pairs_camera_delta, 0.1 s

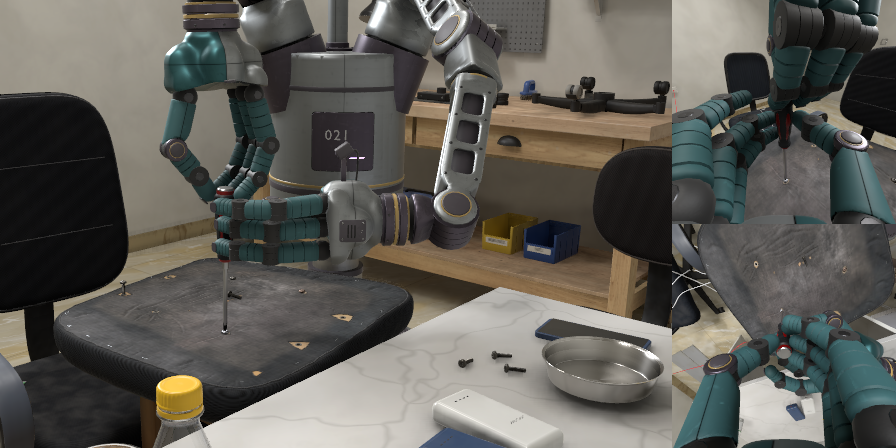R -180 -63 1264, 2 97 24, 89 -13 45, 16, tips 0 -22 231, 37 10 234, 0 22 234, -37 20 235. L -162 -6 1264, -100 0 -8, -8 -24 97, 25, tips 0 27 231, 37 -65 235, 0 -26 233, -37 -21 237. Camera 461, 1 -97 -25

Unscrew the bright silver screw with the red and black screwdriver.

R: position x=+1 y=+2 z=-3 grip=-2 thumb thumb_x=+0 thumb_y=+0 thumb_z=+0 index index_x=+0 index_y=+1 index_z=+0 middle middle_x=+0 middle_y=-1 middle_z=+0 ring ring_x=+0 ring_y=-3 ring_z=-1 | L: position x=+0 y=+5 z=+2 rotation rx=+0.3 ry=+0.0 rz=-0.5 grip=-15 thumb thumb_x=+0 thumb_y=-27 thumb_z=-11 index index_x=+0 index_y=+0 index_z=+0 middle middle_x=+0 middle_y=+35 middle_z=-15 ring ring_x=+0 ring_y=+15 ring_z=-6
